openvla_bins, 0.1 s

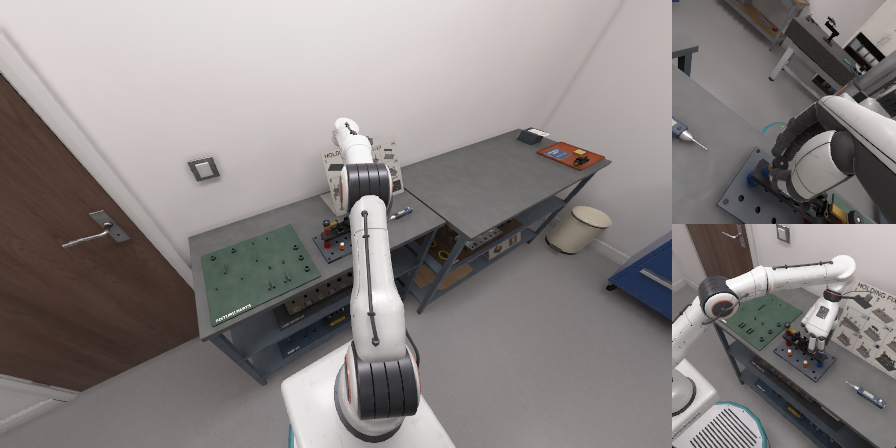R 124 -71 907, 0 71 70, 56 58 -59, 20, tips 20 44 176, 34 83 177, 9 88 179, -15 60 79, -31 59 73. Base. Head -28 45. Camera 745, 0 -71 -70

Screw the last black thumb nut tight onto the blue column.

128 128 129 128 116 117 42 128 127 127 128 129 128 128 129 128 128 128 128 128 128 128 128 128 128 128 128
